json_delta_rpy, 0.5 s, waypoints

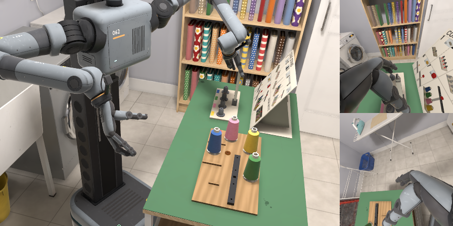R 457 -287 292, 63 62 -45, 26 -73 -64, 96, tips 17 -13 122, 29 106 123, 6 107 125, -18 107 121. L 361 503 206, 39 25 -89, 71 -70 11, 96, tips 17 12 122, 29 -103 124, 6 -105 125, -13 -40 67. Base. Camera 1055 -880 916, -53 66 -54, 76 65 4

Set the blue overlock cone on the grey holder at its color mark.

{"right": {"position": {"x": -0.2, "y": -0.2, "z": 0.1}, "index": {"index_x": 0.0, "index_y": -0.1, "index_z": 0.0}, "middle": {"middle_x": 0.0, "middle_y": -0.1, "middle_z": 0.0}, "ring": {"ring_x": 0.0, "ring_y": -0.1, "ring_z": 0.0}}, "left": {"position": {"x": -8.2, "y": -77.8, "z": 18.4}, "rotation": {"roll": 2.7, "pitch": -1.4, "yaw": -7.5}, "grip": 0.65, "thumb": {"thumb_x": 0.2, "thumb_y": -19.6, "thumb_z": 1.8}, "index": {"index_x": -1.5, "index_y": 18.0, "index_z": 1.0}, "middle": {"middle_x": 0.0, "middle_y": 16.7, "middle_z": 0.0}, "ring": {"ring_x": -0.2, "ring_y": 0.0, "ring_z": 0.1}}}
